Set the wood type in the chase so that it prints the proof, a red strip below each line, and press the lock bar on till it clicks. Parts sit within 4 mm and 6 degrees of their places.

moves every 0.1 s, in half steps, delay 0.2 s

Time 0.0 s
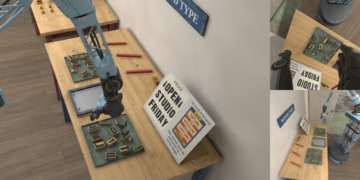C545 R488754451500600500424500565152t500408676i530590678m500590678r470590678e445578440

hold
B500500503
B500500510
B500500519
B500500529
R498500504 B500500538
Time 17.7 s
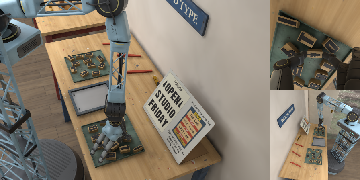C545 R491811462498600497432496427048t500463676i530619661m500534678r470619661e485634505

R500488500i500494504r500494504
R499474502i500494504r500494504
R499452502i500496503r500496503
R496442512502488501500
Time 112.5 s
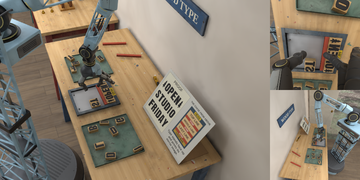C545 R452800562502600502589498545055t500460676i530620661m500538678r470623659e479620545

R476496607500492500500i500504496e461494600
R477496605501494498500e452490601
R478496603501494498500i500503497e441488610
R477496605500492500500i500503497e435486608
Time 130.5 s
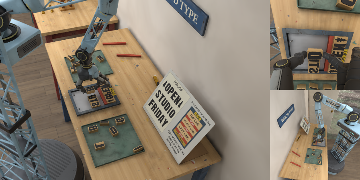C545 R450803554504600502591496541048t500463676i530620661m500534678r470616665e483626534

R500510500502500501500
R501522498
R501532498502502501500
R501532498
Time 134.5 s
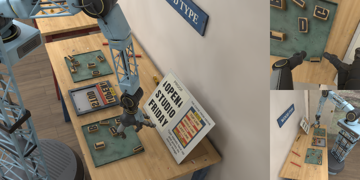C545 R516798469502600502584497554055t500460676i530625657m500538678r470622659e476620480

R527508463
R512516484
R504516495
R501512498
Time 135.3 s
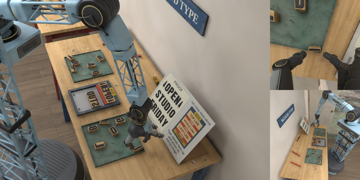C545 R522801459503600501583497555055t500460676i530625657m500538678r470622659e476627475

hold
R499510502500498500500
R498524503
R499532502
R500532500e508532499
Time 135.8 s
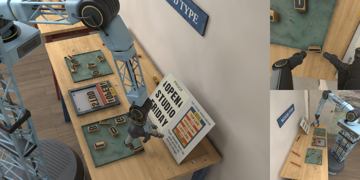C545 R522804459503600501583497556055t500460676i530625657m500538678r470622659e477629475

R497528500e506524499
R499522502e504520498
R500512500e502514497
Re502504501
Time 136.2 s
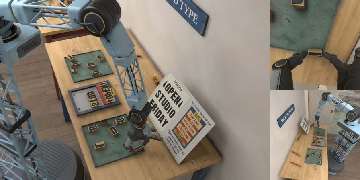C545 R522810460503600501583497556055t500460676i530625657m500538678r470622659e478635475

hold
hold
Rt500501501m500498500r500502498
Rt500504500m500495500
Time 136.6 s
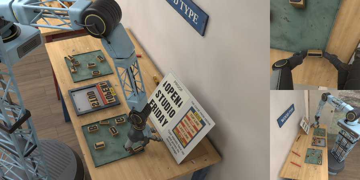C545 R522810459503600501583497556055t500460675i530625657m500538678r470622659e479635475

hold
Rt500505500m500495500
Rt500505500m500496500
Rt500501500i500499501m500497499
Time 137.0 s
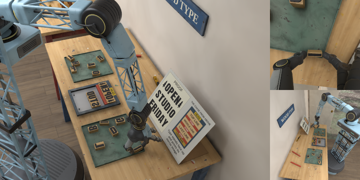C545 R522810459503600501583497556048t500463676i530625657m500534678r470621660e479635475

Ri500496504m500497499r500501499
Ri500494505r500499500
Ri500495504
Ri500498502r500500499
Ri500497502
Rt500502499i500496503m500497499r500504497
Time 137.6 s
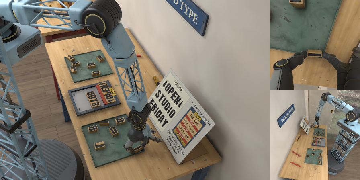C545 R522810459503600501583497556048t500462676i530619662m500534678r470616665e479635475

R500492500i500497502m500496499r500504497
R500482500t500503499i500496503r500503498
R499460502t500503500i500496503
R494444508i500496503r500499501
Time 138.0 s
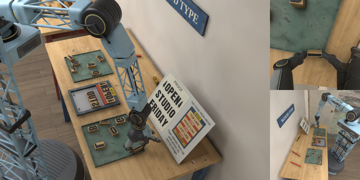C545 R522809459503600501583497556048t500462675i530616664m500533678r470618663e478633475

R479450529
R461468553502502501500
R446484572502504501500
R439492582500504500500
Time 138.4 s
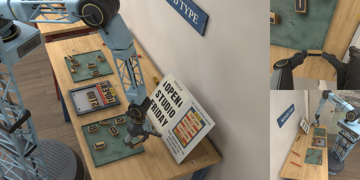C545 R519800464503600502583497556047t500462676i530612667m500533678r470617664e476622478

R434498588500504500500
R433498590499504502500
R433500590500504503500
R434500588502504501500
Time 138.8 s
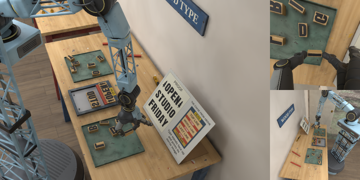C545 R506798481504600502585496553047t500463676i530612667m500533678r470617664e477616488

R434498588500504500500
R434498588499504502500
R433498590500504503500
R434498588502504501500
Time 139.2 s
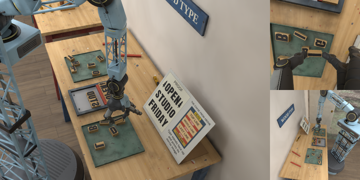C545 R492798501504600501586496550047t500463676i530612667m500533678r470617664e478614499

R434498586500504500500e505500551
R434500588500504500500
R435500591500504500500
R434498588500504503500
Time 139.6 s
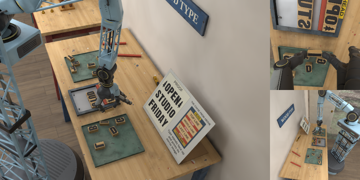C545 R477798519503600501588496547047t500463676i530612667m500533678r470617664e480614511

R433498587500504503500
R433498587500504500500
R434500588500504500500e501516566
R436500587500504500500e500514567
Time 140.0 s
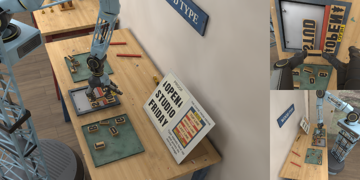C545 R463797539503600501590497544047t500463676i530612667m500533678r470617664e480615526

R443498577500504500500e498514560
R452500564e495512556
R470510540e500518537
R486520519502500501500e506526512
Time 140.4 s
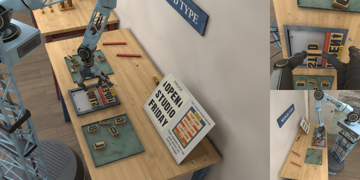C545 R450797556503600501591497541047t500463676i530612667m500533678r470617664e479619540

R496520505e508524499
R500514500e506518495
R500508500e504512495
R500506500e502508497
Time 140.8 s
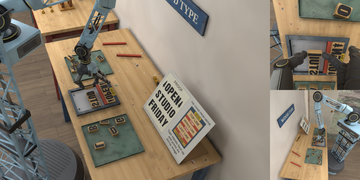C545 R447801560503600501591497541047t500463676i530612667m500533678r470617664e481623542

R500504500e501508498
Re501504498
hold
R500500500
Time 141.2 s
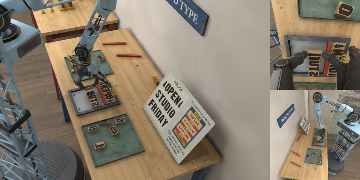C545 R447802560503600501591497541047t500463676i530612667m500533678r470617664e481625541

hold
R500500500498502499500
hold
R499500502500500500500
R500502500
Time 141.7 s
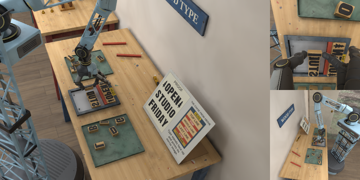C545 R447802560503600501591497540047t500463676i530612667m500533678r470617664e481625542

R502510497502500501500
R501518496
R500528497502500501500
R501530498
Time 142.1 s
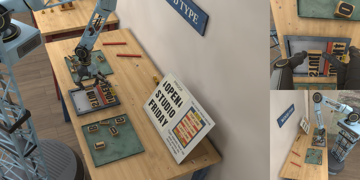C545 R447804560503600501591497540047t500463676i530612667m500533678r470617664e482627541

R502524497
R502512494
R502504494
hold
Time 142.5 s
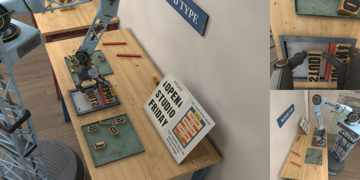C545 R448809559502600502591497540047t500463676i530612667m500533678r470617664e484632539

R501502498
hold
hold
hold
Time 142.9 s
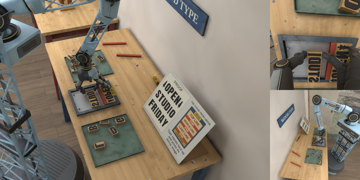C545 R448810559502600502591497540047t500463676i530612667m500533678r470617664e484633539

Rt500502500m500498500
Rt500501500m500499500
Rt500499500m500501500
R500496500
R500484500t500498500m500501500
R500468503t500498500m500502500e491466498
R501456518500502500500t500498500i500504497m500504500r500503498e484452515
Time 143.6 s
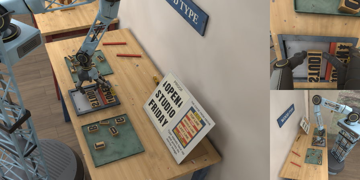C545 R448809559502600502591497540050t500462676i530612667m500535678r470617664e483631539

R505456541500506500500i500508494r500505496e477448541
R508470570500510500500i500510492r500506495e472458571
R510486590498512499500i500508493r500505495e467474592
R512494598497512500500i500506495r500504497e461480603
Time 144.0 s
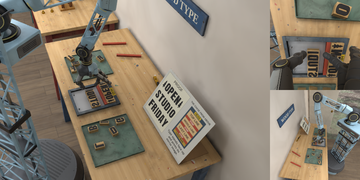C545 R449800567503600502593497537055t500460676i530618662m500538678r470621661e479621546

R512494598500512500500r500503497e455480604
R513492597500514500500e448480603
R511494593498514499500r500502498
R509496582498512499500
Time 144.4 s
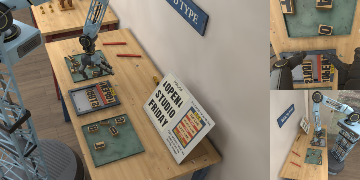C545 R451799588503600501596497527055t500460676i530624657m500538678r470624658e469617569

R508498566501508498500
R506506539501504498500
R504516515
R501516506500500500500
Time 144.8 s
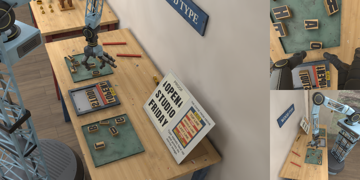C545 R453798602503600501598497521055t500460676i530624657m500538678r470625657e459615585

R499510502
R500506500
R501504498
hold
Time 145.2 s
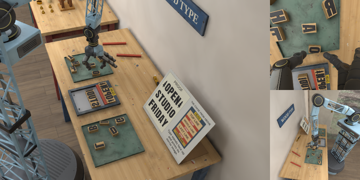C545 R453801603503600501598497520055t500460676i530624657m500538678r470625657e460618586

hold
hold
R500512500
R500528500
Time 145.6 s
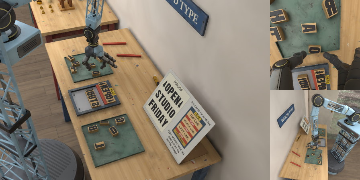C545 R453802603503600501598496520055t500460676i530624657m500538678r470625657e460618585

R501536498
R501536498
R498530499e518534489
R498522499e516526489
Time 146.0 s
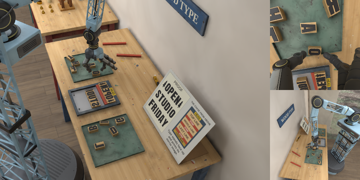C545 R453807603503600500598497520055t500460676i530624657m500538678r470625657e463626585

R500512500e510514493
Re505506496
hold
hold
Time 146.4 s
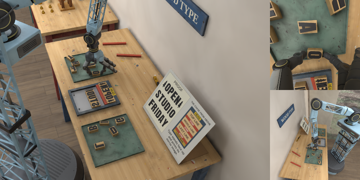C545 R453812603503600501598497520055t500460676i530624657m500538678r470625657e465629584

Rt500504500m500497500
Rt500505500m500495500
Rt500505500
Rt500505500m500495500
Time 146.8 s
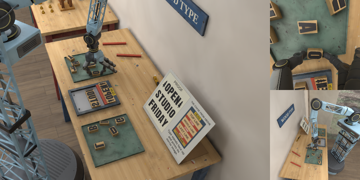C545 R453812603503600501598496520053t500461676i530624657m500537678r470625657e465629584

Rt500502500m500497500r500499501
Ri500497503m500497499r500496504
Rt500501499i500495504r500494505
hold
Rr500498502
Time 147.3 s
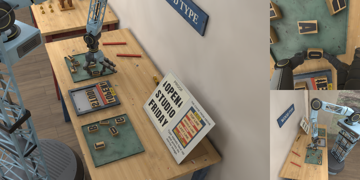C545 R453812603504600501598496520048t500464676i530623658m500535678r470623659e465629584

Ri500496503r500497502
hold
R500488500r500498501
R500468500r500499501
R497452490
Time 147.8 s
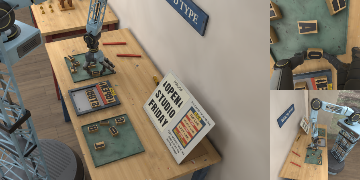C545 R453811603503600501598497520048t500463676i530617663m500535678r470616664e465628584

R493442475497496500500
R488450449496492499500
R480472423494486498500e517476453
R477490401491484498500e531498441
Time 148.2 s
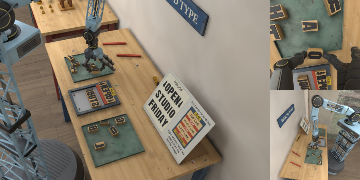C545 R452801599504600500597496523048t500463676i530616664m500535678r470616664e462617581

R475496392490482497500e532506447
R475496399491484498500e529506451
R477498413491486498500e525510456
R484504434494490498500e519514471
